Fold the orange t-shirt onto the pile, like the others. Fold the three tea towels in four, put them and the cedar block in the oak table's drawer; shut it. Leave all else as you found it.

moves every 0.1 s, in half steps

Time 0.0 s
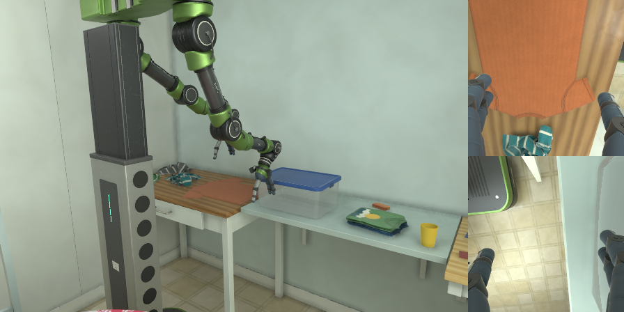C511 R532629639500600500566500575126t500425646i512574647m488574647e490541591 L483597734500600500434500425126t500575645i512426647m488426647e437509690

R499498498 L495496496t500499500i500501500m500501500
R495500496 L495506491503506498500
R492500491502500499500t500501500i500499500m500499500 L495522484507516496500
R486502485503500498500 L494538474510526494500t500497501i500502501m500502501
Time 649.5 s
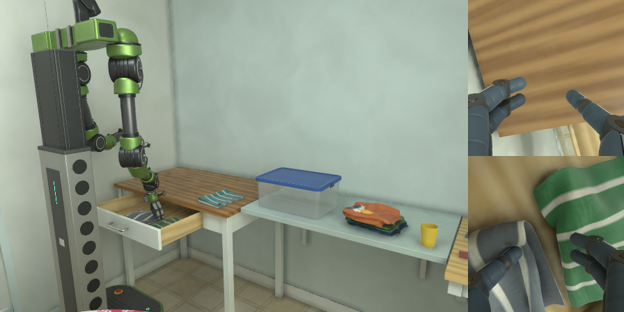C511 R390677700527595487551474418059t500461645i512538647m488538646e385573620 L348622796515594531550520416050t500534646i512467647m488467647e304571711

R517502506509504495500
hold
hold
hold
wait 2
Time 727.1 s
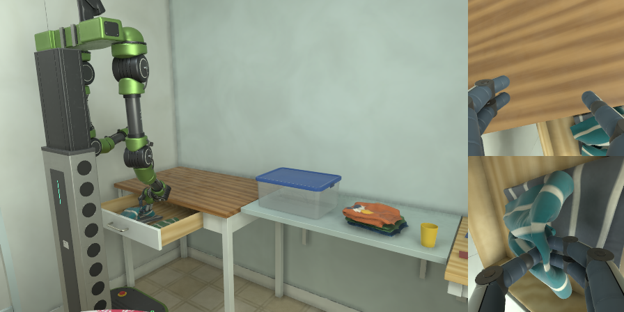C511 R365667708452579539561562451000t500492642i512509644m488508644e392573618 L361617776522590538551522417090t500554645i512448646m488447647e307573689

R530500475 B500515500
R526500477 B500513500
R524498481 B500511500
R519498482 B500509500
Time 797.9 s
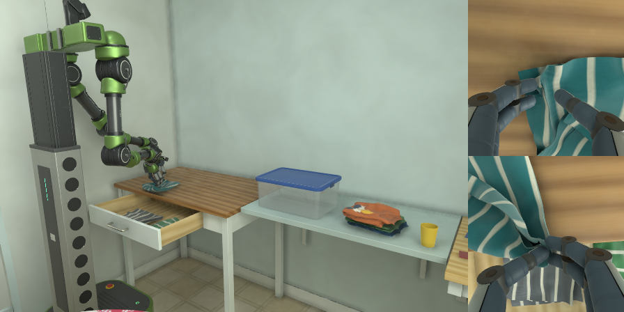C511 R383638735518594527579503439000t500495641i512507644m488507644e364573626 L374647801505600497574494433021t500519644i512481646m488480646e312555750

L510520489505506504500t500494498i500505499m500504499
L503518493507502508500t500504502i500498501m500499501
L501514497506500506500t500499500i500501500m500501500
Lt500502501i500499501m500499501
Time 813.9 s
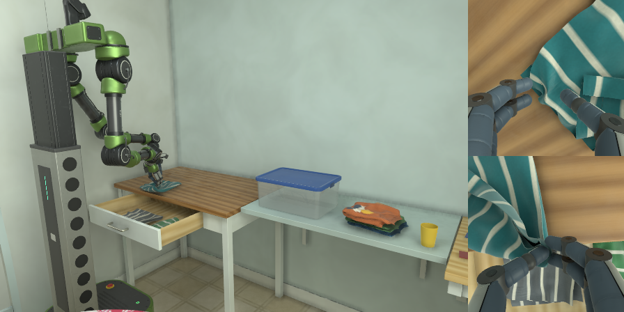C511 R383638735518594527579503439000t500495641i512507644m488507644e365573626 L372641799511599514516512402034t500527646i512475647m488475647e311560744

R486500480 L486500480 B511500500
R481500476 L481500476 B513500500
R479498473 L479500473 B514500500
R477500469 L477500469 B515500501
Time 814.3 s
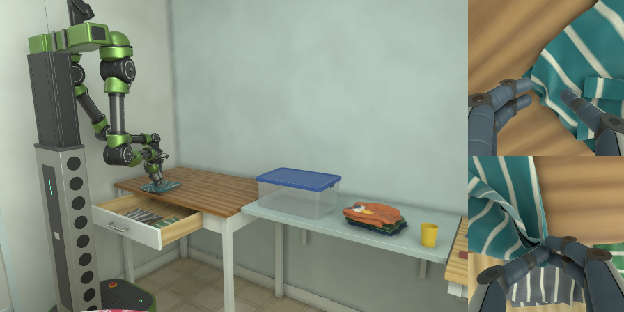C511 R383638736518595527579503439000t500495641i512507644m488507644e367572627 L372641800510599513516512402034t500527646i512475647m488475647e311563744

R477498469 L477498469 B515500501
R478498471 L478498471 B513500500
R480500475 L480498475 B512500500
R482498478 L482498478 B509500500
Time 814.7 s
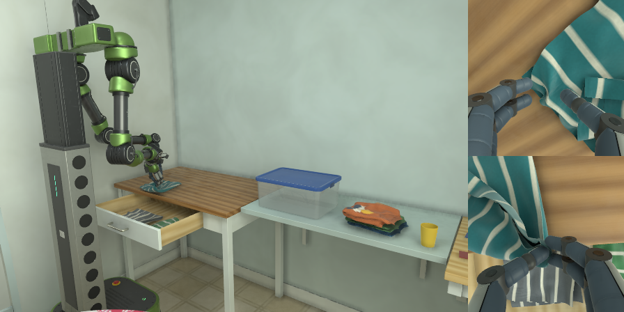C511 R383638736518595527579503439000t500495641i512507644m488507644e370571626 L372641800511599513516512402034t500527646i512475647m488475647e311566743

R486498485 L487498482 B507500500
R492498491
hold
R498500497
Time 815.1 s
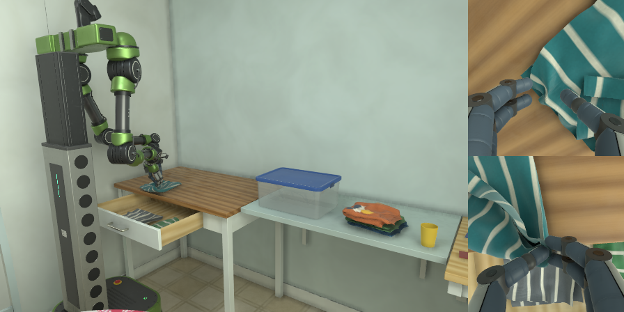C511 R383638736518594527579503439000t500495641i512507644m488507644e371571625 L372641799510599513516512402034t500527646i512475647m488475647e310567742

hold
hold
hold
hold
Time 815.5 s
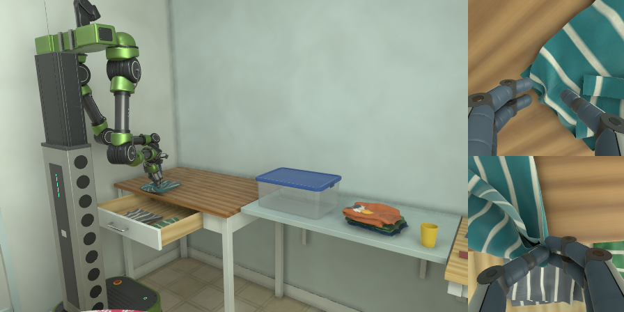C511 R383638735518594527579503439000t500495641i512507644m488507644e371571625 L372641799510599513516512402034t500527646i512475647m488475647e310567743

L499498498
R499498498
Re499514498 Le499514498
Re499524498 Le498526497
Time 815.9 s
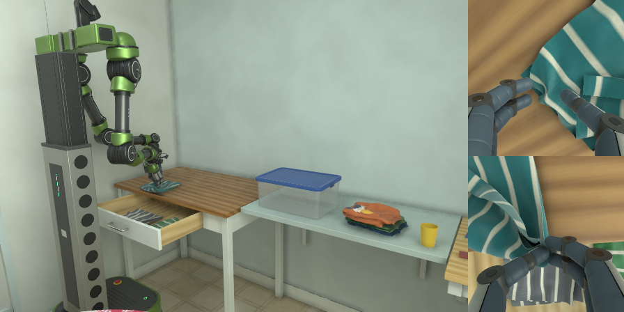C511 R383638735518594527579503439000t500495641i512507644m488507644e371571625 L372640799510599513516512402034t500527646i512475647m488475647e310567742

Re500534496 Le498536497
Re500532496 Le498534497
R499500498
hold
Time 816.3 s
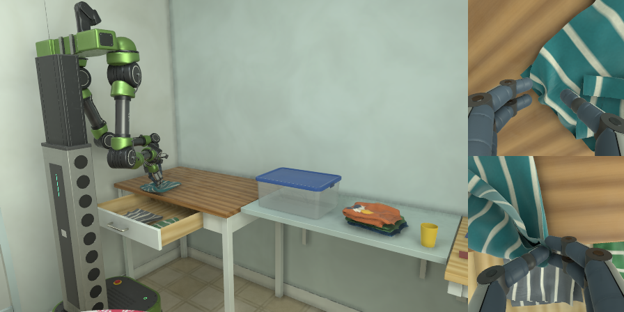C511 R383638735518594527579503439000t500495641i512507644m488507644e371576625 L372641799510599513516512402034t500527646i512475647m488475647e309572742

R499498498
hold
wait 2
R499500498 L501502502499510503500t500499500
L502504503499522505500i500501500
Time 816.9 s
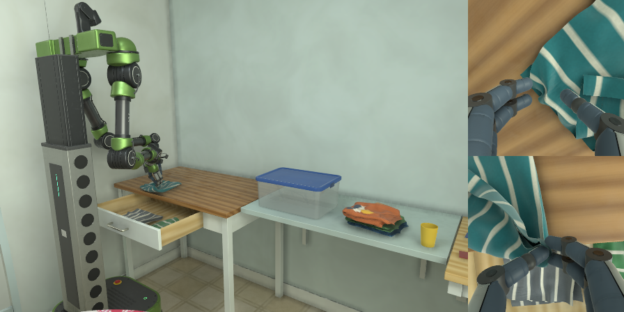C511 R383638735518594527579503439000t500495641i512507644m488507644e371576625 L372641799510599513515512402034t500526646i512475647m488475647e310573742

L503506505497530507500
L503506505497534507500t500499500m500501500
L503506505497534507500
L503506505498534508500t500498500
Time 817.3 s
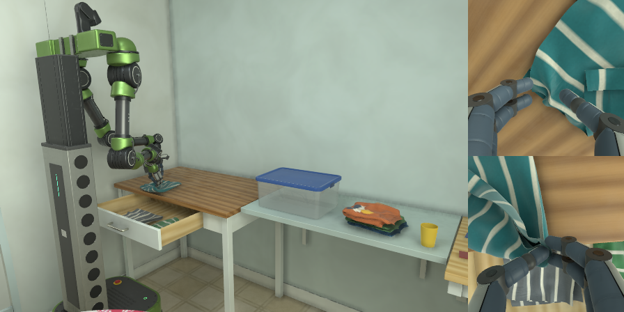C511 R383638735518595527579503439000t500495641i512507644m488507644e371576625 L372642800509599510497510401032t500525646i512476647m488476647e314570746

L503506505498534508500t500499500i500501500
L503506505498534508500t500499500m500501500
L503506505495534508500
L501506506495532508500
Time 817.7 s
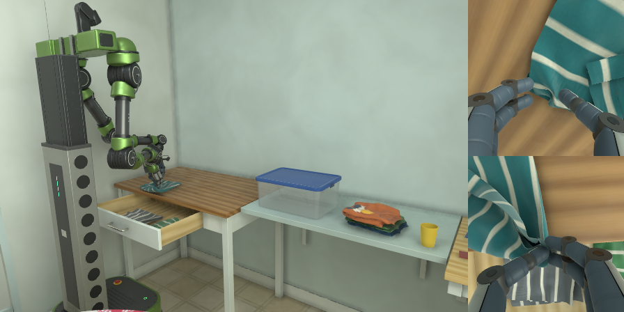C511 R383638735518594527579503439000t500495641i512507644m488507644e371576625 L373643801506600507477508403030t500524646i512477647m488477647e319567750

L500502504499524505500
hold
hold
L499498498500500500500
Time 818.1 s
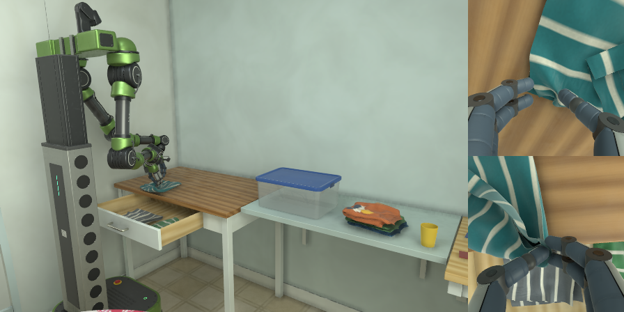C511 R383638735518595527579503439000t500495641i512507644m488507644e371576625 L373644802504600506467507406030t500524646i512477647m488477647e321565753

hold
hold
hold
hold
L510496501498496501500
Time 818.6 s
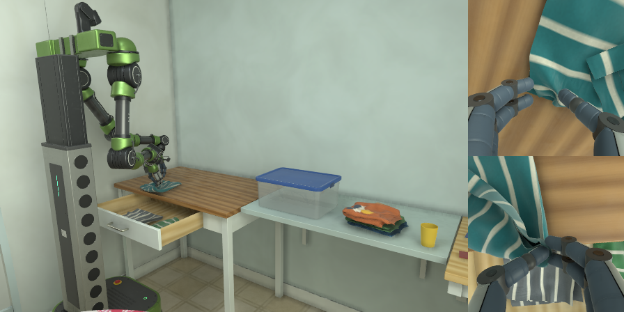C511 R383638735518595527579503439000t500495641i512507644m488507644e371576625 L373644802504600505467506406030t500524646i512477647m488477647e321565753

L519492505494490501500
L528490509492486502500
L529488510492486502500
L521490508
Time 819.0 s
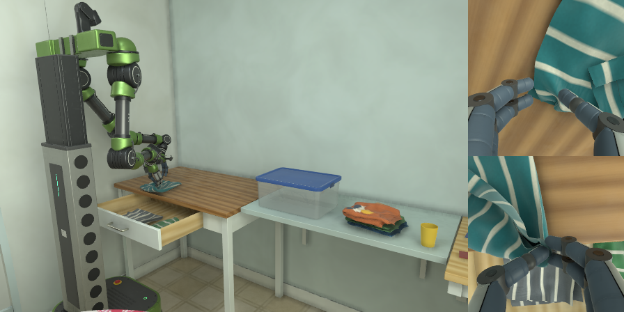C511 R383638735518594527579503439000t500495641i512507644m488507644e371576625 L377643803503600502473503404030t500524646i512477647m488477647e325561757

hold
L502496499500498500500
hold
hold
